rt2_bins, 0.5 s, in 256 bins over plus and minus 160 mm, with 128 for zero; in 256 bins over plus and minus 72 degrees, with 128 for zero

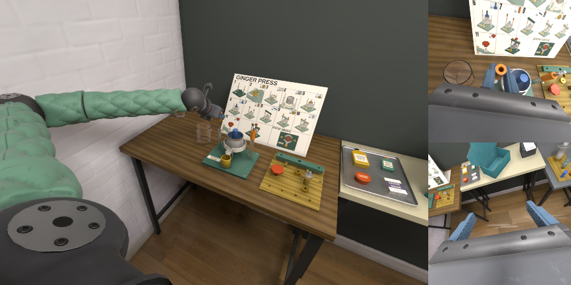R 464 -550 417, 74 20 -65, 21 -98 -6, 110. L 748 561 197, 78 0 -62, 0 -100 0, 18. Base. Head 41 35. Camera 123 58 613, 62 53 -58, 65 -76 0

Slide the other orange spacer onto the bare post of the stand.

0 128 128 128 128 128 128 0 128 128 119 128 128 128 226 128 128 128 128 128
